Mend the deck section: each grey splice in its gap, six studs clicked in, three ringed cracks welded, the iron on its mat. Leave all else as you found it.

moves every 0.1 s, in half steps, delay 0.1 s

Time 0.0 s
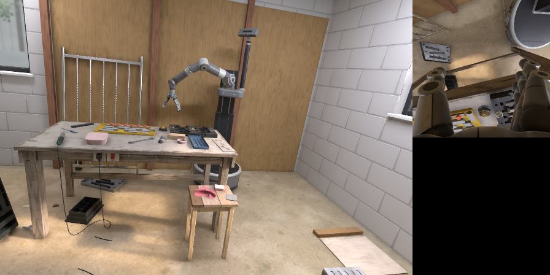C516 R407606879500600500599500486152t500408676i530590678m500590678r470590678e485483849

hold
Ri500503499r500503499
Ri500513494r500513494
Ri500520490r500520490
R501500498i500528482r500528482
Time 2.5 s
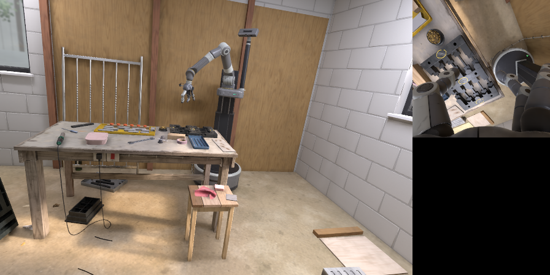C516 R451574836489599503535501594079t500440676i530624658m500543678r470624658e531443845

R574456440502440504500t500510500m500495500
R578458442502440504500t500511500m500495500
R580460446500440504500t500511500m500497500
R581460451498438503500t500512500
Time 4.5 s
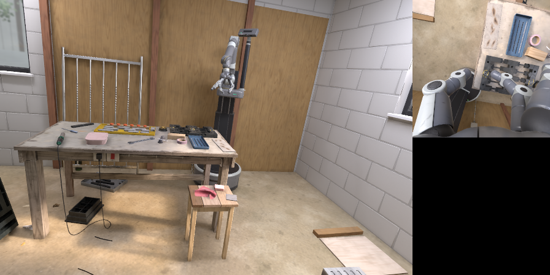C516 R545537787510596473407499464043t500465676i530624657m500532678r470625657e556418888

R509496496499492497500
hold
R500500500
hold
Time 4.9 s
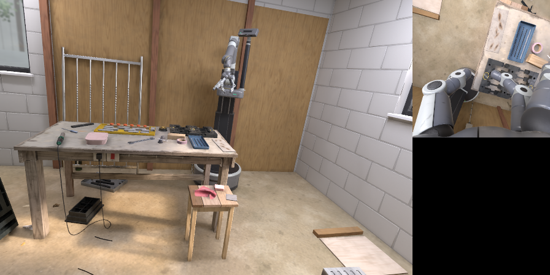C516 R547536787512596473409500458043t500465676i530624657m500532678r470625657e557418887

hold
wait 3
R500506500
R500516500e500516500
R500528500e499530502
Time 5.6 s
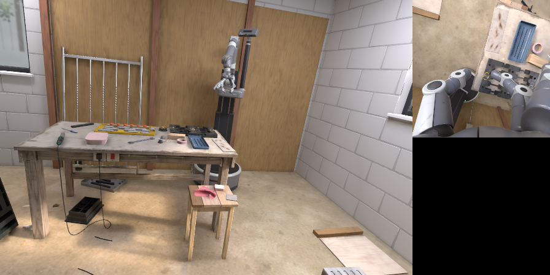C516 R547537786512596473409500458043t500465676i530624657m500532678r470625657e557418887

R500536500e501538503
R497542501e501540498
R499552502e501542494
R500548500e500542496
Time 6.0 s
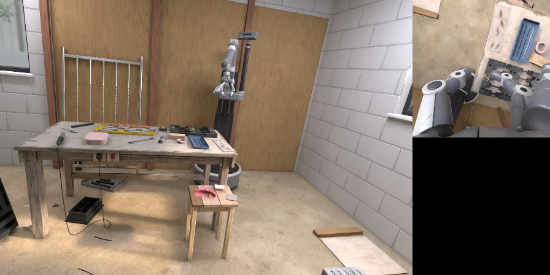C516 R547546787512596473409500458043t500465676i530624657m500532678r470625657e557426887

R500544500e499542497
R498540499e500540500
R500538500e499540502
R500540500e499540502
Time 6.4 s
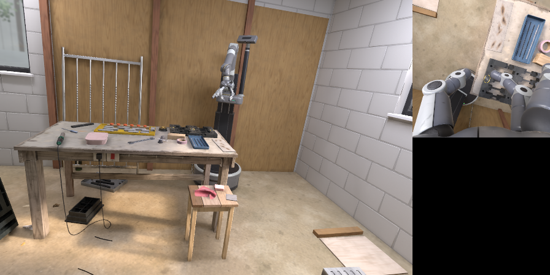C516 R547556786512596473409500458043t500465676i530624657m500532678r470625657e557435886

R499542502e500540500
R497538501e500540500
R500538500e500540500
R500538500e500540500
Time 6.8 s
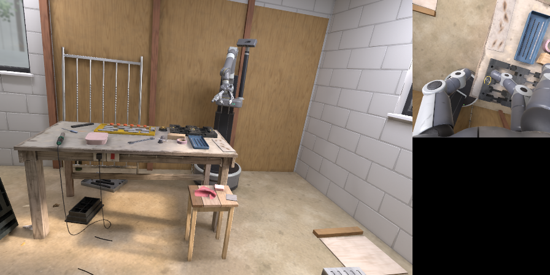C516 R547565786512596473409500458043t500465676i530624657m500532678r470625657e557444886

R500540500e500540500
R500540500e500540500
R500540500e500540500
R500538500e501540503
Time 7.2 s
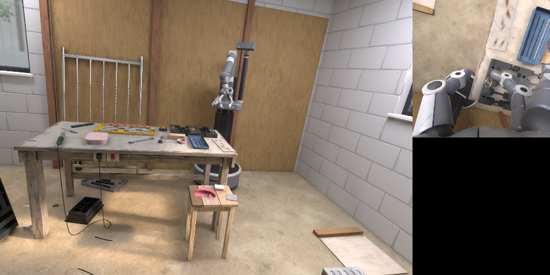C516 R547574786512596473409500458043t500465676i530624657m500532678r470625657e557453886

R500540500e500542500
R500540500e500542500
R497540501e500542500
R499538502e501540503
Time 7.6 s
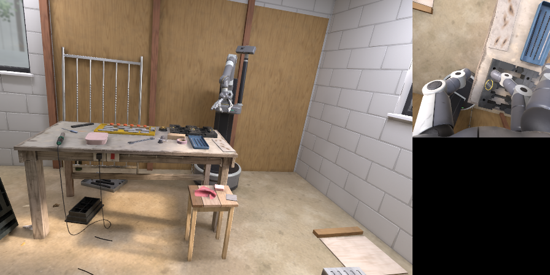C516 R547582786512596473409500458043t500465676i530624657m500532678r470625657e557462886

R500530500e499538506
R500520500e499530506
R500510500e500516504
hold
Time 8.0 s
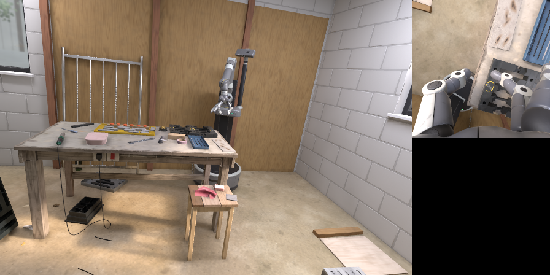C516 R547588787512596473409500458043t500465676i530624657m500532678r470625657e557470887

hold
hold
B498500494
B493500479
R497500501 B487500461
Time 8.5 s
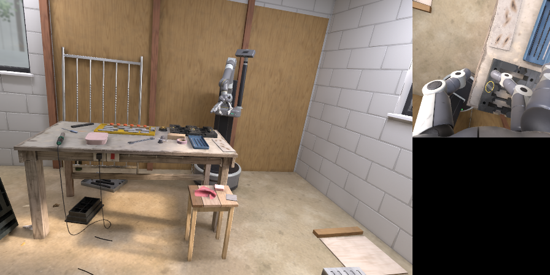C516 R547588787512596473409500459043t500465676i530624657m500532678r470625657e556470888

B483501447
R496500502 B480501437
R497500501 B479501435
B480501441
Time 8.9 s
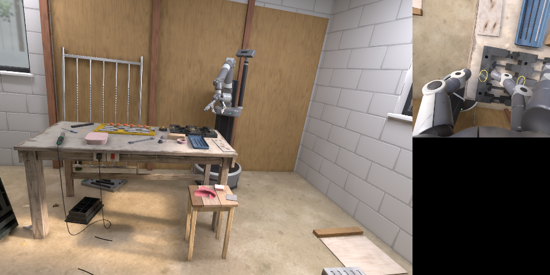C516 R528589797508596472404500472043t500465676i530624657m500532678r470625657e553470895

B484500451
B489500466
R501500498 B495500484
R504500498 B499500491
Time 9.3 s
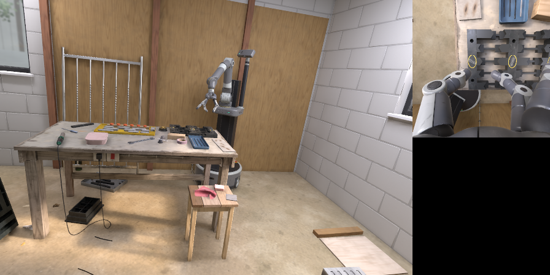C516 R512588810504595471401500487043t500465676i530624657m500532678r470625657e551470903

B500500483
B500500468
R496500502 B500500454
B500500443
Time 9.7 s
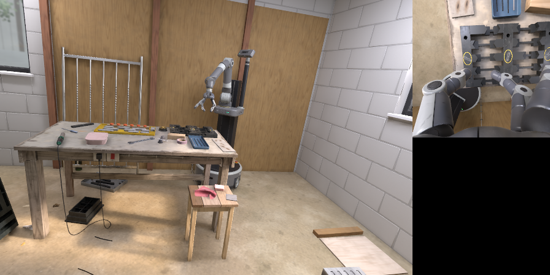C516 R505588813502596471400500493043t500465676i530624657m500532678r470625657e549470904

B500500435
R499500502 B500500430
B500500429
B500500430
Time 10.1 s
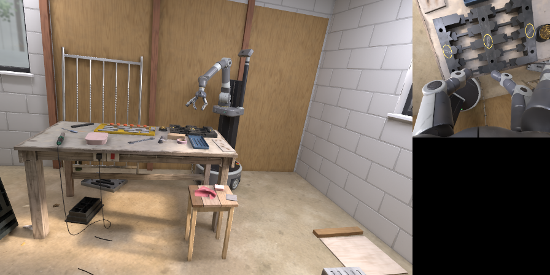C516 R482588827496596471401500512043t500465676i530624657m500532678r470625657e543470907

R500500500 B500500435
B500500443
B500500453
R501500498 B500500466
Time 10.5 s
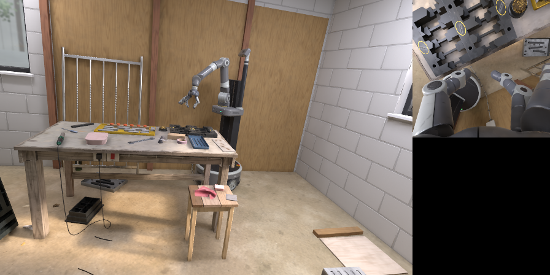C516 R462588845491596472405500532043t500465676i530624657m500532678r470625657e538470912

B500500480
hold
R502500497 B500499499
B500499499
